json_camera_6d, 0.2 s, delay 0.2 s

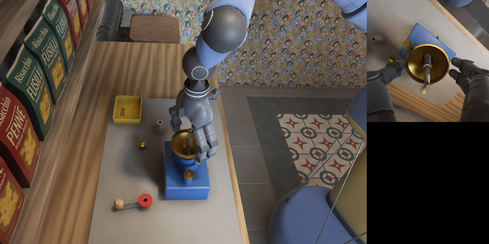R 16 53 861, -7 69 72, 58 62 -53, 103, tips 0 -63 177, 15 63 178, -15 62 178. Camera 843, 7 -69 -72
{"arm": {"position": [0.016, 0.053, 0.861], "rotation": [0.812, -0.378, 0.445, 0.580, 0.617, -0.533], "gripper": 0.103, "thumb": [0.000, -0.063, 0.177], "index": [0.015, 0.063, 0.178], "middle": [-0.015, 0.062, 0.178]}}

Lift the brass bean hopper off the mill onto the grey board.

{"arm": {"position": [0.016, 0.056, 0.865], "rotation": [0.812, -0.378, 0.446, 0.579, 0.616, -0.534], "gripper": 0.104, "thumb": [0.000, -0.063, 0.177], "index": [0.015, 0.063, 0.178], "middle": [-0.015, 0.062, 0.178]}}
